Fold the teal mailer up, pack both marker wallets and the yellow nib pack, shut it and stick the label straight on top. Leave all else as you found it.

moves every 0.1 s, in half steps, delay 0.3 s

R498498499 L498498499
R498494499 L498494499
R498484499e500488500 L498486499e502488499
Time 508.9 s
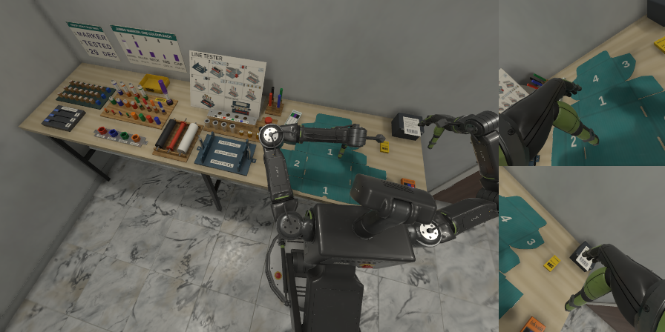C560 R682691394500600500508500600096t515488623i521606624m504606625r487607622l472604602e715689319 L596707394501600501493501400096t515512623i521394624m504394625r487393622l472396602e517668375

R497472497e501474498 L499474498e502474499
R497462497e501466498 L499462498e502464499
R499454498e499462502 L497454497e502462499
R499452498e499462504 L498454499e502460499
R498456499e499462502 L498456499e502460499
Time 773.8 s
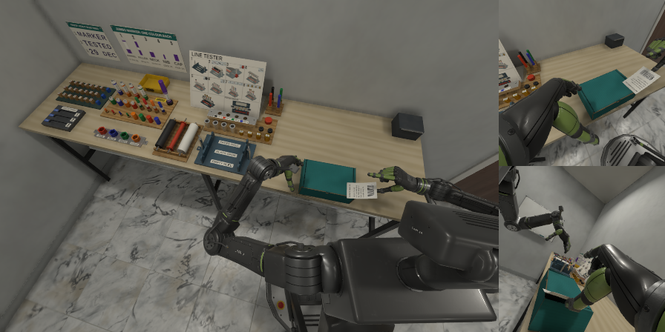C560 R620704344420558517447419526068t516492622i515606624m506544575r490540566l479539559e716664281 L542695349548585480464499407096t515512623i522394624m504394626r487393622l472395602e470699289

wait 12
R501500498t499506503i499495502
R501502498t499509504
R503502497t499506502i500496501
R503502497i500497501
R503504497t499505500i500494502m500500498r500500499l500501499
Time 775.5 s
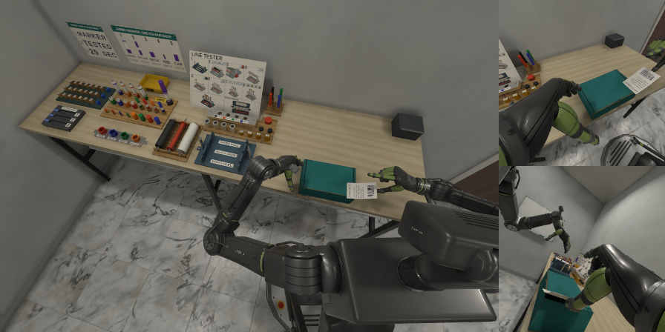C560 R620704344420558517447419526067t516492623i515604624m506544575r490540566l479539559e716664281 L542695349548585480464499407096t515512623i521394624m504394626r487393622l472395602e470699289

R501504498t499506500i500492502m500500497r500500497l500500497
R501504498t500508501i500491502m500500497l501500497
R503502495t500503500i500497500m500500497r500500497l501500497
R503502495t500504500i500496500m500500497r500500497l501501498
R503502497t500499500i500501500m500500497r500500497l500500498
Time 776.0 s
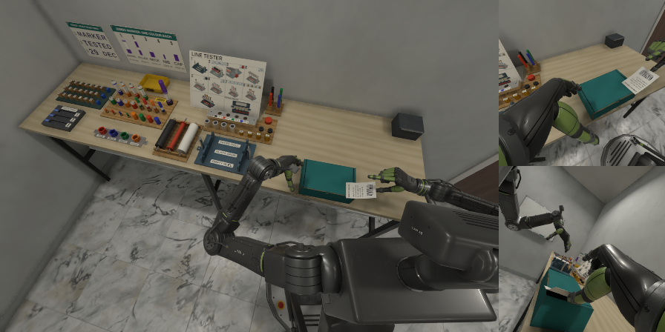C560 R621706344420558517447419526053t515502625i515595627m506544573r490540565l479539558e716664281 L542695349548585480464499407096t515512623i521394624m504394626r487393622l472395602e470699289

R503504497t500502500i500501500m500500497r500500497l500500498
R501504496t500498500i500505499m500500497r500500497l500500498
R501502498t500502500i501500500m500500497l500501498
R503502497t500498500i500503499m500500497r500501498l500501498
R503504497t500502500i500501500m500500497
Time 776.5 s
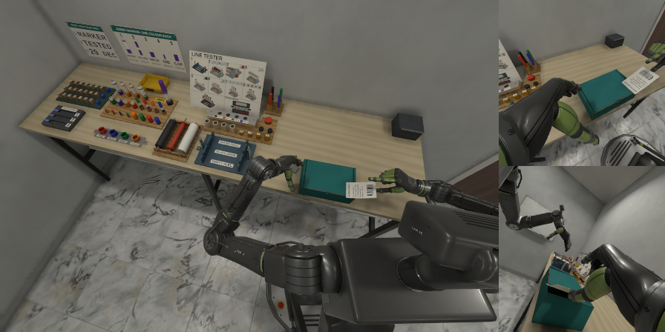C560 R622707343420558517447419526046t515506626i515589628m506544568r490540560l479539554e716664281 L542695349548585480464499407096t515512623i522394624m504394626r487393622l472395602e470699289

R503504497t500498500i499505499m500501498r499501499l500501499
R501502498t500502500i500501499r499501499
R503502497t500498500i500503499m500501499l500501499
R503504497t500502500i500501500r500501499
R503504497t500498500i500506499r500501499
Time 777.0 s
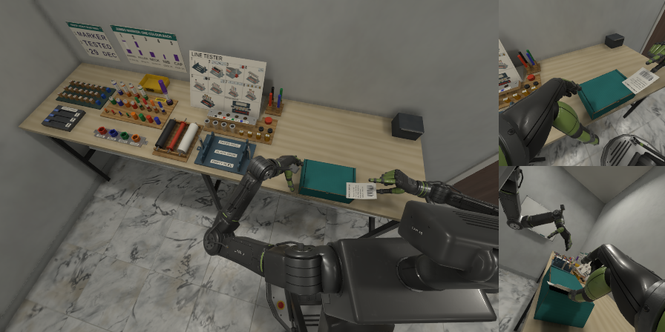C560 R623708343420558517447419526045t515507626i515589628m507544563r490541557l479541551e716665280 L542695349548585480464499407096t515512623i521394624m504394626r487393622l472395602e470699289

R501502496t500502500i500502499r500501499
R501502496t500498500i500503499
R503502497t500502500i500501500r500501500
R503504497t500498500i500505499
R503504497t500502500i500502499
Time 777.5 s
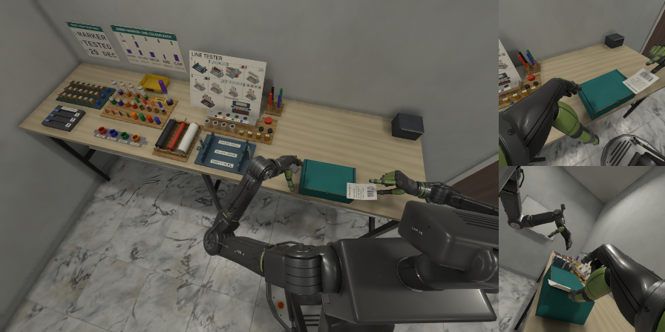C560 R624710343420558517447419526046t515506626i515589628m506545563r490542556l478542551e716665280 L542695349548585480464499407096t515512623i521394624m504394626r487393622l472395602e470699289

R501504498t500498500i500504499
R501502496t501502500i500502499
R503502495t501498500i500506499
R503502497t500502500i500503499
R503504497t500498500i500506499
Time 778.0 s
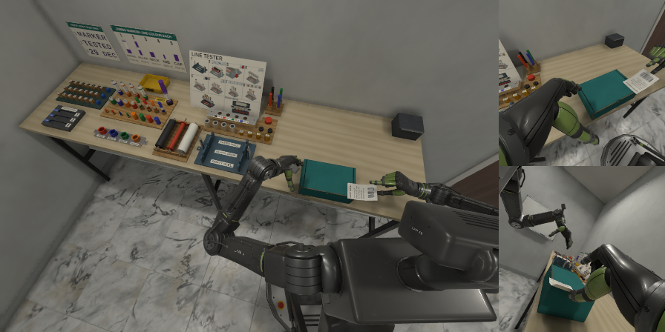C560 R625711342420558517447419526045t515506626i515586628m506545563r490543556l478542551e716665280 L542695349548585480464499407096t515512623i521394624m504394626r487393622l472395602e470699289

R503504497t500502500i500502499
R503504497t500499500i500505499
R501502498t500502500i500501500
R501502498t500498500i500506499
R501504498t500502500i500502499
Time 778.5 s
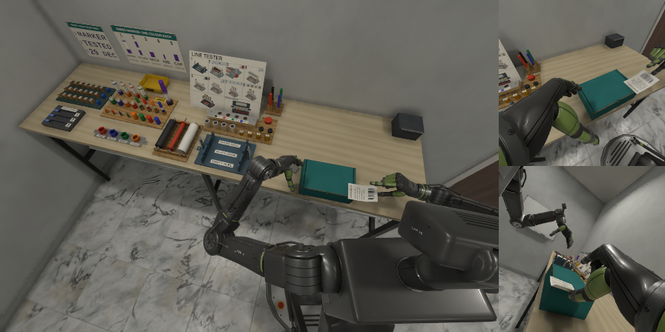C560 R626713342420558517447419526046t515506626i515588628m507545563r490543556l478542551e716665280 L542695349548585480464499407096t515512623i521394624m504394626r487393622l472395602e470699289

R501504496t500502500i500500499
R501500496t500504500i500499500
R501498498i500501500
Rt500502500i500502499
hold
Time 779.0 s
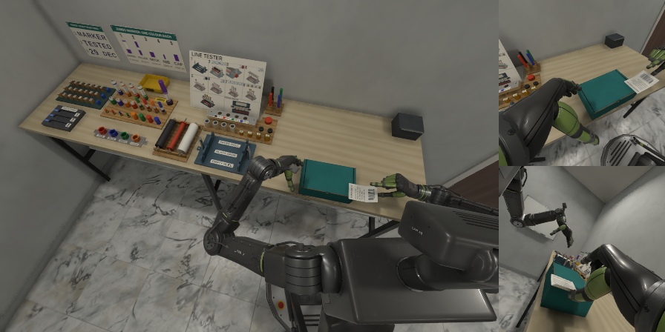C560 R626714341420558517447419526043t515508626i516586628m506545563r490543556l478542551e716666280 L542695349548585480464499407096t515512623i521394624m504394626r487393622l472395602e470699289

Rt500502500i500500499
Rt500503499i500498499
Rt500503499
Rt500504499i500497499
Rt500507499i500494499
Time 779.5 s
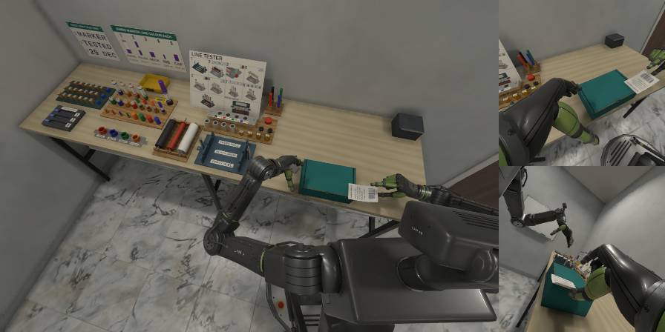C560 R626714341420558517447419526040t515511626i516586628m507545563r490543556l478542551e716665280 L542695349548585480464499407096t515512623i521394624m504394626r487393622l472395602e470699289

Rt500508499i500493499
Rt500510498i500490498
Rt500512498i500488498
Rt500511499i500490498
Rt500508499i500493499
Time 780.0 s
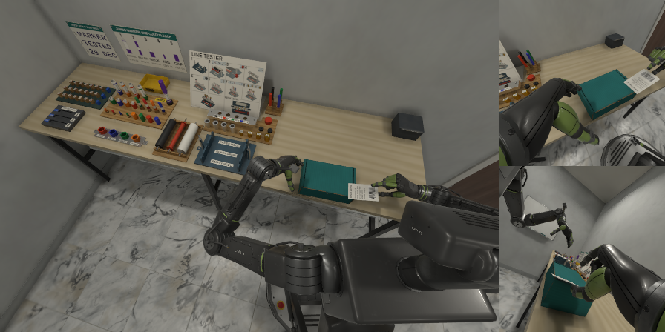C560 R626714341420558517447419526028t516519624i516578626m507545563r490543556l478542551e716665280 L542695349548585480464499407096t515512623i521394624m504394626r487393622l472395602e470699289

Rt500506499i500494499
Rt500506499i500495499
Ri500495499
Rt500504500i501496500
Rt500504500i501496500
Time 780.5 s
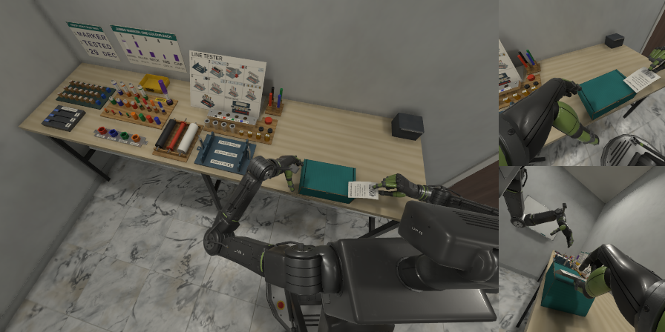C560 R626714341420558517447419526007t516533622i516564624m507545563r490543556l478542551e716665280 L542695349548585480464499407096t515512623i521394624m504394626r487393622l472395602e470699289

Rt500504500
Rt500504499i500496499
Rt500504499i500496499
hold
hold
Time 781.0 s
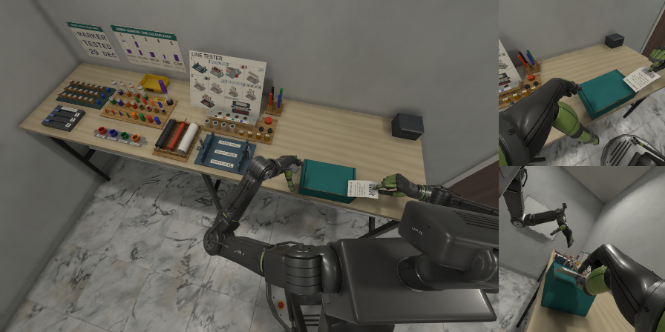C560 R626714341420558517447419526000t516540622i517558623m507545562r490543556l478542551e716665280 L542695349548585480464499407096t515512623i522394624m504394626r487393622l472395602e470699289

Rt500502500i500497500
hold
Rt500503499
Rt501504499i501496499
hold
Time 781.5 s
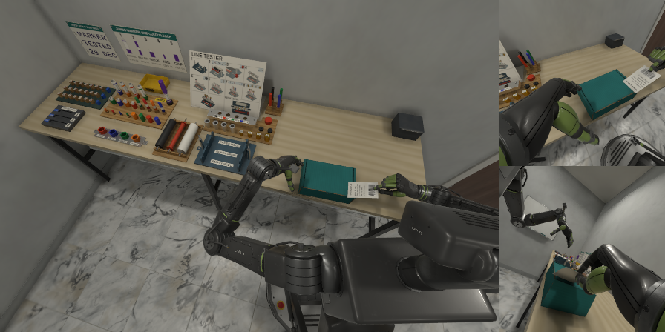C560 R626714341420558517447419526000t516542621i516556623m507545562r490543556l478542551e716665280 L542695349548585480464499407096t515512623i521394624m504394626r487393622l472395602e470699289

hold
Rt500504499i500495498
hold
hold
hold
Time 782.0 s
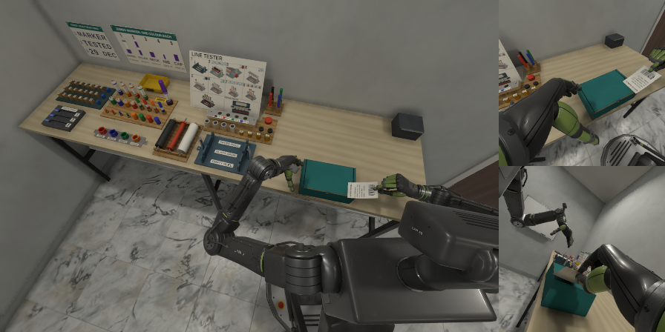C560 R626714341420558517447419526000t516543622i517555624m507545562r490543556l478542551e716665280 L542695349548585480464499407096t515512623i521394624m504394626r487393622l472395602e470699289

hold
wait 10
Rt500505499
hold
hold
Ri501494498
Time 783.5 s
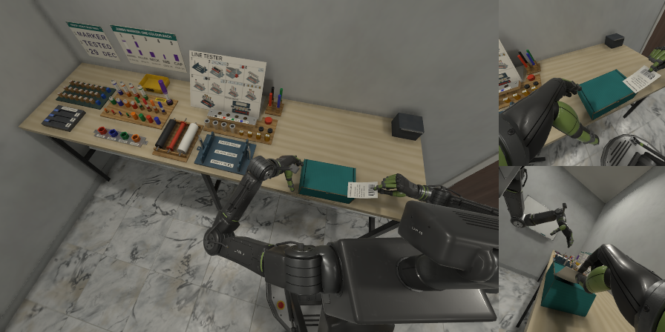C560 R626714341420558517447419526000t516543622i516555623m507545562r490543556l478542551e716665280 L542695349548585480464499407096t515512623i521394624m504394626r487393622l472395602e470699289

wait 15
Rt501505498
hold
hold
hold
hold
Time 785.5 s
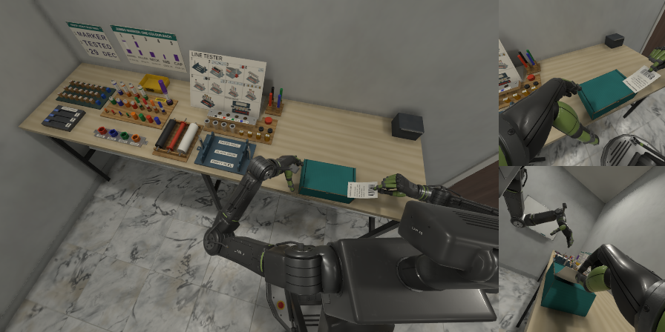C560 R626714341420558517447419526000t516544622i516555624m507545562r490543556l478542551e716665280 L542695349548585480464499407096t515512623i521394624m504394626r487393622l472395602e470699289

hold
hold
hold
hold
hold
hold
hold
hold
hold
hold
hold
Rt500505498
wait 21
Rt501505498
hold
hold
hold
hold
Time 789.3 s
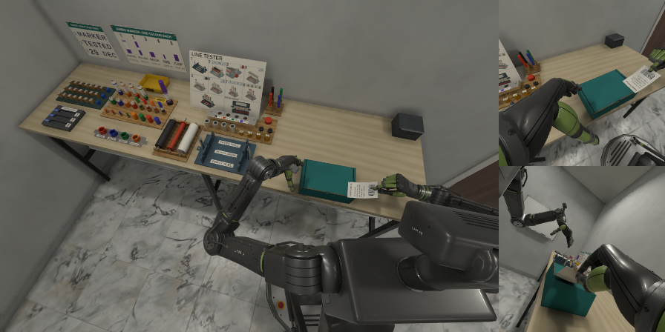C560 R626714341420558517447419526000t516544622i516555624m507545562r490543556l478542551e716665280 L542695349548585480464499407096t515512623i522394624m504394626r487393622l472395602e470699289

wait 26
R499480498
R499462498
R498458499
R494460502501500502500
R485466507503500503500
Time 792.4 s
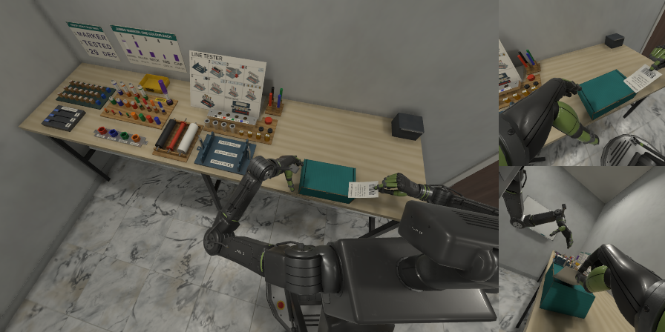C560 R626711341420558517447419526000t516544622i516555624m507545562r490543556l478542551e716665279 L542695349548585480464499407096t515512623i522394624m504394626r487393622l472395602e470699289

R477472513
R465480521505498503500
R454488527508496506500
R444496534509498508500
R436502538509498508500e473538563
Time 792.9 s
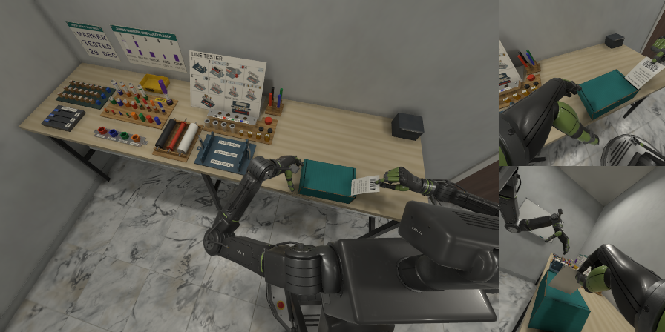C560 R623702344419556518448418524000t516544622i516555624m507545562r490543556l478542551e716663279 L542695349548585480464499407096t515512623i522394624m504394626r487393622l472395602e470699289

R435504539509496508500
R433502541511496507500
R435502541511498507500
R440502535508498506500
R462500520506498505500
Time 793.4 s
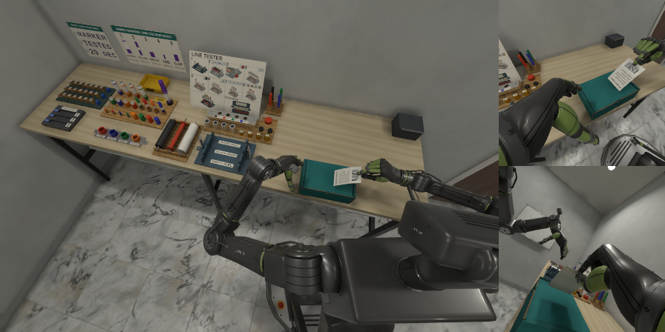C560 R606702354415549519454413515000t516544622i516555624m507545562r490543556l478542551e710672294 L542695349548585480464499407096t515512623i521394624m504394626r487393622l472395602e470699289

hold
hold
hold
hold
hold
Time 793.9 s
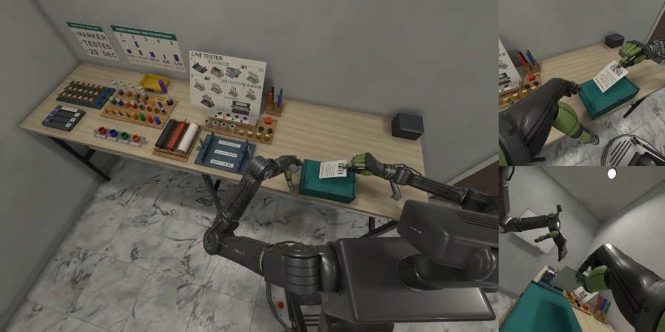C560 R595702361413544520457410510000t516544622i516555624m507545562r490543556l478542551e701680304 L542695349548585480464499407096t515512623i521394624m504394626r487393622l472395602e470699289

R500500500
R502500499t500505498
hold
hold
hold
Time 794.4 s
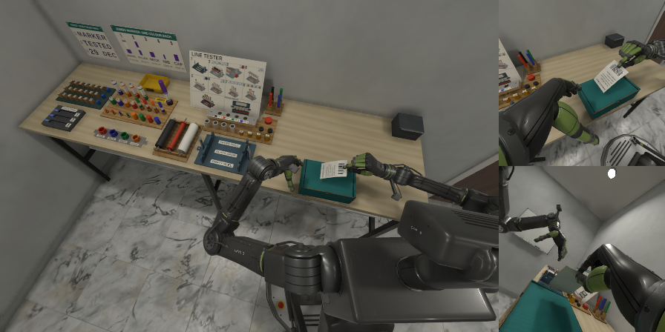C560 R595703361413544520457410510000t516544622i516555624m507545562r490543556l478542551e702680304 L542695349548585480464499407096t515512623i521394624m504394626r487393622l472395602e470699289

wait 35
Rt501505498
hold
hold
hold
hold
hold
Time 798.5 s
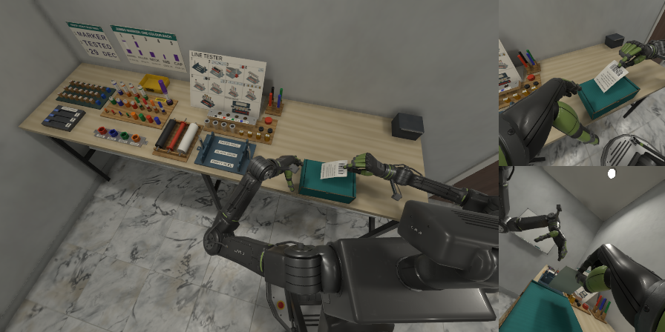C560 R595703361413544520457410510000t516544622i516555624m507545562r490543556l478542551e702680304 L542695349548585480464499407096t515512623i521394624m504394626r487393622l472395602e470699289

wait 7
L528516504t500496501i500503501m500502500r500502500l500502501
L555534510t500483502i500517502m500512500r500512500l500509505
L565540514e545536524
L565540514i500512500m500511500r500511500l501507503
L564540512i500502500m500505500r500504500l501504502
R499500496498500501500 L564538510i500501500m500505500r500504500l500504502
R491510499492500502500 L564540510t500499500m501500500r500504500
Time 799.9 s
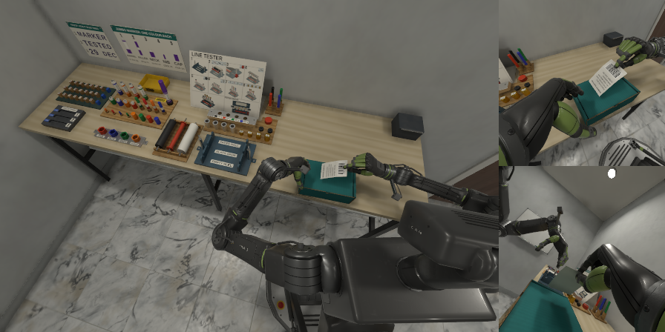C560 R595703361413544520457410510000t516544622i516555624m507545562r490543556l478542551e702680304 L553703352548585480464499407075t516497625i521410626m504405626r487404622l472404606e476703292

R484522503488500502500 L558538512t500492500i499504500m500501500
R486528502490500501500 L535522506t500498500i499500500m500501500
R496528499 Lt500491500i500504500m500505500
R503526497498500499500 Lt499504500i500499500m500502500
R507524496498500494500
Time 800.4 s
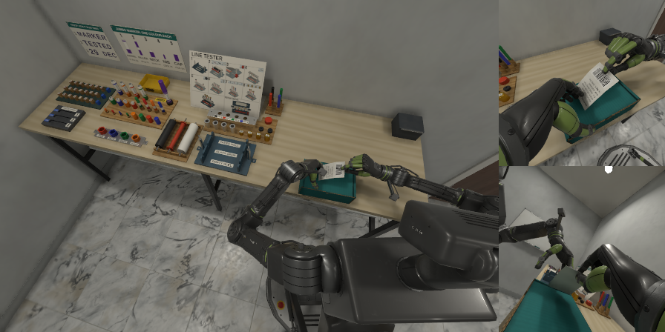C560 R593706361412545517458411516000t516544622i516555624m507545562r490543556l478542551e700682305 L570714356548585480464498407065t516491625i521413626m504409626r487411622l472410609e489711297

R509522495498500492500
R510522497497500490500 L502498499
R508522498498500488500 L519504494
R505520496498500488500 L534510489
R505520496496500489500 L538514488
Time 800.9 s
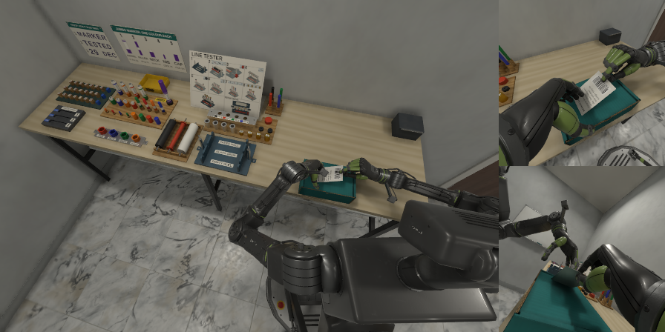C560 R595714360414548516454413518000t516544622i516555624m507545562r490543556l478542551e699684305 L570714356548585480464499407067t515494625i521412626m504412626r487411622l472410609e490712298

R505518496497500490500 L534516489
R501510498 L519520492
L505522496
R498498499499500498500 L499520498
R499498498 L498518499
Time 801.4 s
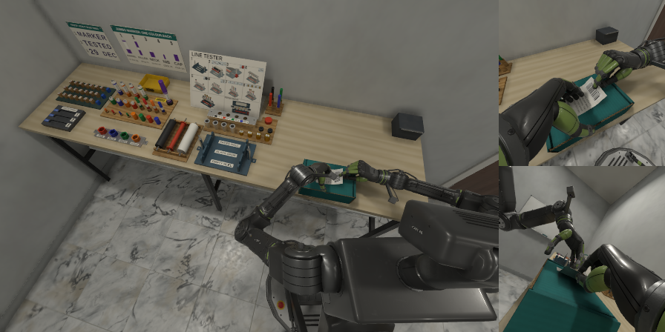C560 R597720360419557515446418520000t516544622i516555624m507545562r490543556l478542551e700682305 L579718354548585480464499407067t515494625i521412626m504412626r487411622l472410609e495715298

Lr499499500
hold
Lr497498501
hold
Lr497497501
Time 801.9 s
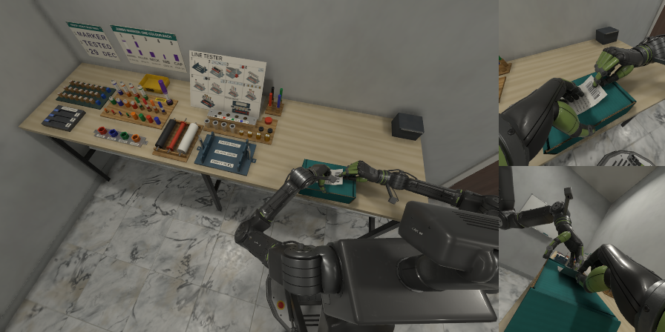C560 R597721360420558514445419520000t516544622i516555624m507545562r490543556l478542551e700682306 L579720354548586482464501407067t515494625i521412626m504412626r490412621l472410609e495716296

L499512496r496497501
hold
Lr496496502
Lr495496502
hold
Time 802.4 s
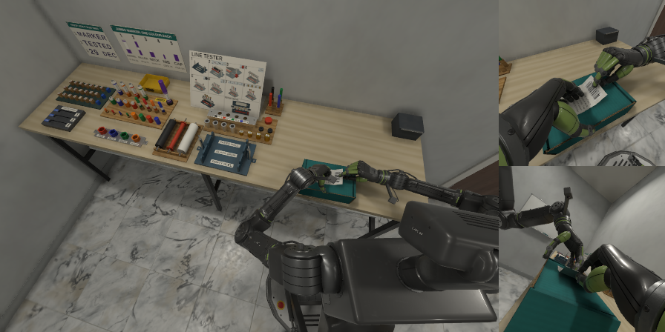C560 R597721360420558514445419520000t516544622i516555624m507545562r490543556l478542551e700682306 L579720354548586483464501407067t515494625i521412626m504412626r489412621l472410609e495716296

R498498499i501493498
R496498499 Lr495495501
hold
hold
Lr495495501
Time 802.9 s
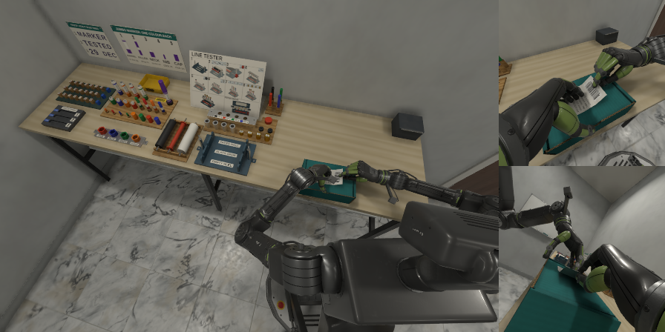C560 R597720360420558515445419520000t515544622i516555624m507545562r490543556l478542551e700682306 L579720354549586483464502407067t515494625i521412626m504412626r488412622l472410609e495716296

hold
Rt501503499i501497499 Lr495494500
Rt501500500i500499500
Rt500498500i500502500 Lr495494500
Rt500497500i499503500
Lr495494501
Ri499500500
Ri500499500
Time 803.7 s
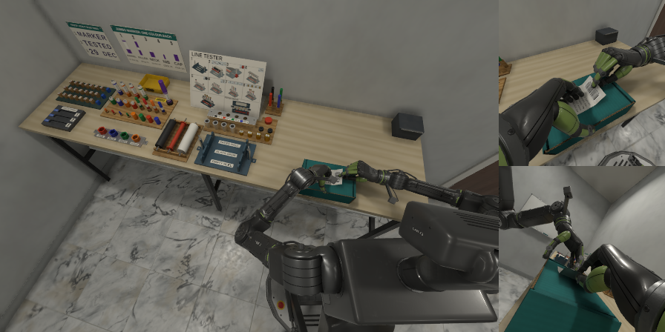C560 R597720360420558514445419520000t515542622i516556624m507545562r490543556l478542551e700682306 L579720354548586483464502407067t515494625i521412626m504412626r488412621l472410609e495716296

Lr495494501
Rt501500500
hold
hold
hold
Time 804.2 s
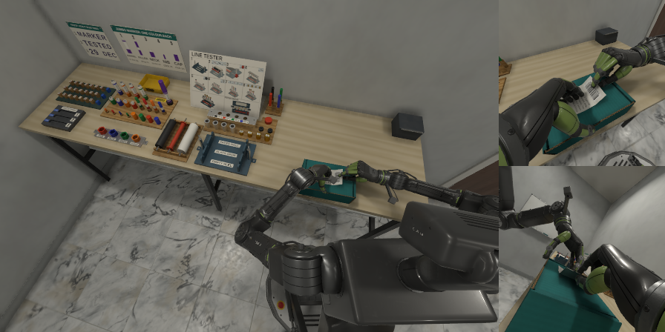C560 R597720360420558514445419520000t515540622i516557624m507545562r490543556l478542551e700682306 L579720354549586483464502407067t515494625i521412626m504412626r488411621l472410609e495716296

hold
Lr495493501
hold
Rt502500500
hold
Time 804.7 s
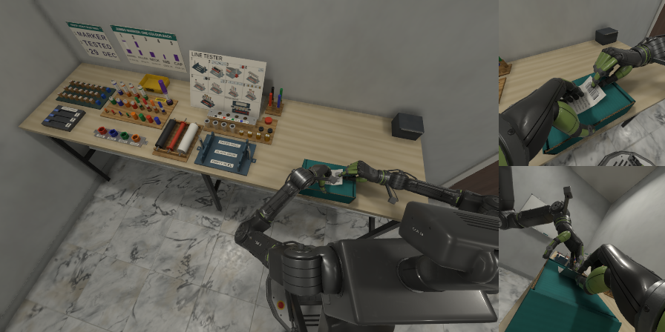C560 R597720360420558514445419520000t515540622i516557624m507545562r490543556l478542551e700682306 L579720354549586483464502407067t515494625i521412626m504412626r488411621l472410609e495716296

Rt502491501i500505500m500500502r500499502l500499501
Rt501487502i499507501m500499507r500500504l501498505
Rt501486502m500499505r500499504l500499504
Rt502489502i499504501m500499507r500498506l501499506
R500500500t502492501m500500505r500498505
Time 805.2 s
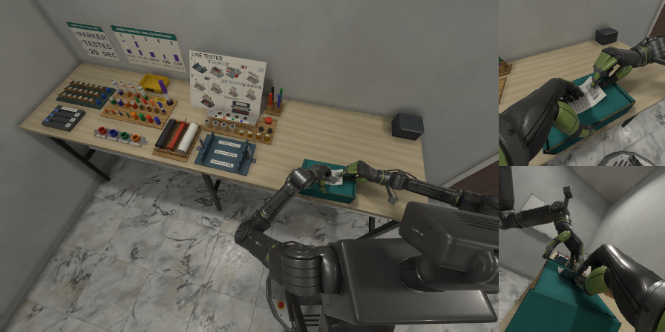C560 R597720360420558515445419520001t515536623i516559624m507545564r490542557l478541551e700682306 L579720354549586483464502407067t515494625i521412626m504412626r488411622l472410609e495716296

R504500499m500500505r500500503l501499504
R510500497t502496501r500500502l500500502
R513500496t502497501r500500502
R518500497
R520500496t502498500 Lr494494500
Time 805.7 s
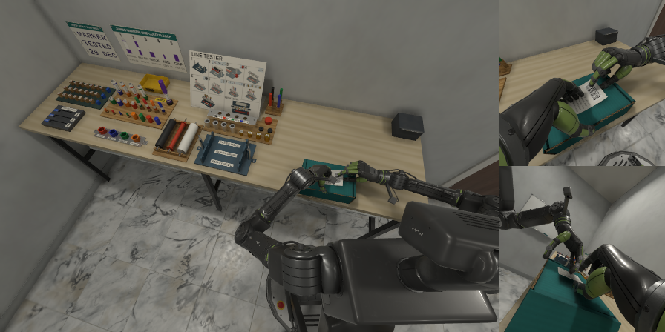C560 R597720360419558514445419520014t515526624i515565625m507544573r490541564l479539559e700682306 L579720354549586483464502407067t515494625i521412626m504412626r488411622l472410609e495716296

R516498497
R514498498t500499500
R510498499t499500500
Rt499502500
Rt499503500 Lr495494501
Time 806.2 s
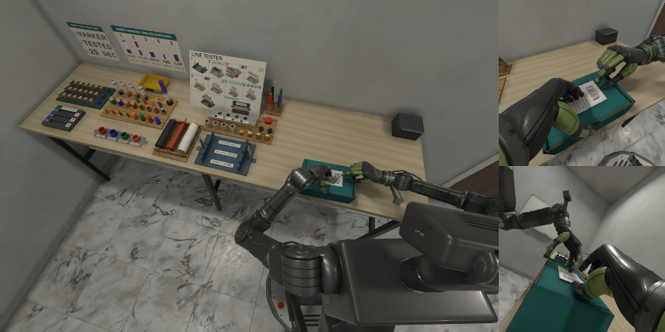C560 R601720359420558515445419520015t517525625i515565625m507544574r490541566l479539559e702680303 L579720354549586483464502407067t515494625i521412626m504412626r487411621l472410609e495716296

Rt499503500
hold
Lr496494501
hold
R499500502
R499500504
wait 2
